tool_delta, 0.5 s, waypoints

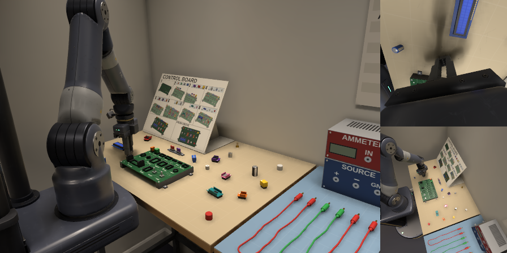R -262 444 1054, 0 100 0, 31 0 95, 14. Base. Camera 1315, -1 32 95, 100 4 0

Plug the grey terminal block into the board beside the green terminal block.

R495500470500500504486 B500500500
